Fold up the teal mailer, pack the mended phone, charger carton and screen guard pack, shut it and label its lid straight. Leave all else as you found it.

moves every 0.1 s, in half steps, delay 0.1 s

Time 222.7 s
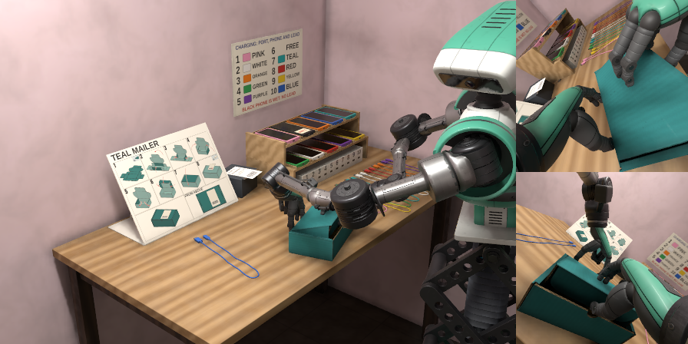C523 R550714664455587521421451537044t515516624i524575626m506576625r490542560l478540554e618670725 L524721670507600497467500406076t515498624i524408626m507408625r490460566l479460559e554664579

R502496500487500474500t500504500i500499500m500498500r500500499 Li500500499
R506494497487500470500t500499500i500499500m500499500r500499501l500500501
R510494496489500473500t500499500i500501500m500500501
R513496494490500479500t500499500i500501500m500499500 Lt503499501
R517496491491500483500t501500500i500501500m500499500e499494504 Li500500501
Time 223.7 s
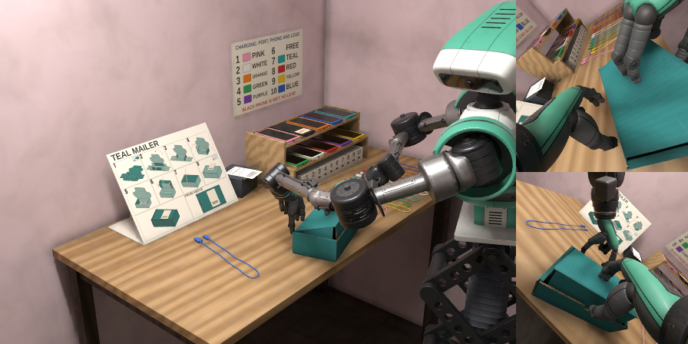C523 R555712662482598508411480542060t515510625i523585626m506585625r490540563l479539557e618668727 L525721670507600497467500406075t516498625i524408626m507408625r490460566l479460559e554664578

R504514499487500474500t500501500i500499500r500500502
R504518499487500470500r500500502
R506520499484500468500m500497500l500500501
R506520497484500468500i500499500m500496500
R506514497488500476500
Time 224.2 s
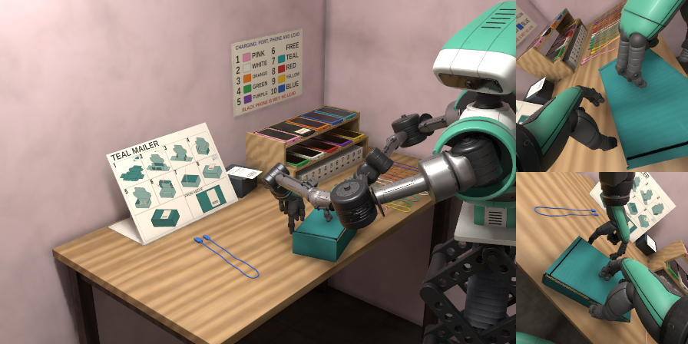C523 R557716661506600497410507543060t515510625i524586625m506584625r490540566l479539559e619669727 L524721670507600497467500406075t516498625i524408626m507408625r490460566l479460559e554664578

R504510497493500485500i500497500e496496499
Ri501495500m500500501
hold
Ri501493500
R506508497m500501500 L496494499
R506488497i501493501 L481462497498502502500
